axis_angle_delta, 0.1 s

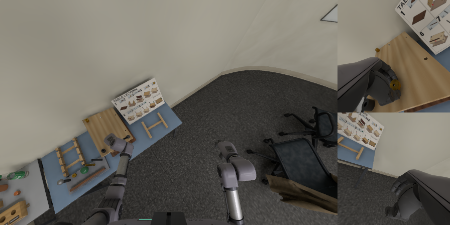R 272 -305 354, -6 -12 -99, 99 8 -7, 40, tips 15 19 124, 23 74 125, 5 74 125, -11 40 66, -27 38 59. L 354 417 185, -17 20 -96, -65 -76 -4, 22, tips 15 -29 124, 22 -67 125, 5 -66 125, -12 -42 56, -28 -40 51. Base. Head 0 67. Camera 218 0 1074, 39 0 -92, 0 -100 0

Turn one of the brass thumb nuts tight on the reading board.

right position: 0.0 0.0 0.0; rotation: -0.88 -0.47 -0.07 0.1; gripper: 4.0; thumb: 0.0 0.0 0.0; index: 0.0 0.0 0.0; middle: 0.0 0.0 0.0; ring: 0.0 0.0 0.0; little: 0.0 0.0 0.0
left position: -0.1 0.0 -0.3; rotation: -0.17 0.18 -0.97 19.8; gripper: 0.8; thumb: 0.1 -1.7 -0.5; index: -0.1 0.8 -0.2; middle: 0.0 0.8 -0.3; ring: 0.0 0.0 0.1; little: 0.0 0.0 0.1
base: 0.0 0.0 0.0
head: 0.1 0.0
